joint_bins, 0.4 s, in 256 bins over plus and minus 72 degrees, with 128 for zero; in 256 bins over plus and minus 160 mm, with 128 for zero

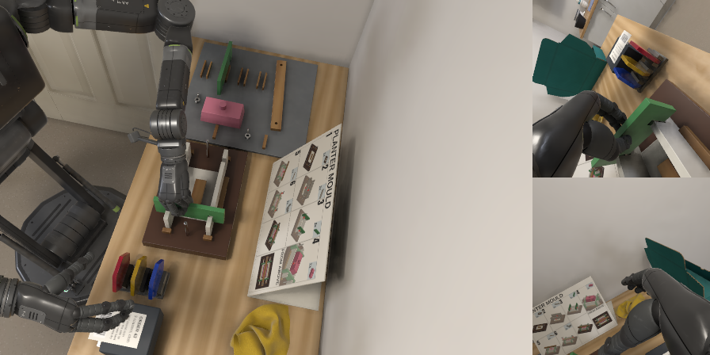R joints 47 56 -28 114 -117 52 -97, 534 -196 384, 30 82 -48, 94 -33 3, 96, tips 15 -12 123, 21 106 124, 4 106 125, -13 107 122, -28 104 102. L joints 73 43 -88 106 63 -43 -12, 484 83 134, 33 8 -94, -27 96 -1, 8, tips 15 -35 124, 23 -58 125, 6 -57 125, -11 -43 56, -22 -42 51. Torso joints 375. Base. Camera 807 -282 1151, -15 47 -87, 88 46 10

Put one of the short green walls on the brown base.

128 128 128 128 128 128 128 255 128 128 128 128 128 128 128 128 128 128 128 128 128 128 128 127 128 128 127 127 129 128 0 128 128 128 128 128 128 128 128 128 128 128 128 128 128 128 128 128 128 128
